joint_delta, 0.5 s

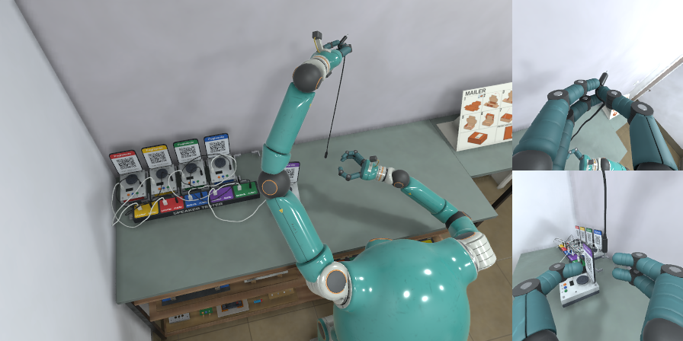R joints 48 40 -23 119 -122 29 -93, 536 0 245, 54 84 -1, 84 -54 1, 38, tips 0 -28 130, 12 27 131, -12 27 131. L joints 140 55 -48 58 -85 67 -57, 595 75 750, 72 -66 -21, -53 -72 45, 0, tips 0 9 144, 12 -5 147, -12 1 145. Torso joints 436. Base. Camera -256 503 1388, 58 -12 -80, -21 -98 -1

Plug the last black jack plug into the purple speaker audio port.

R552470474428514484481500t500500500i500500500m500500500 L500500500501500500501500t500493497i500509496m500502499 B500500500
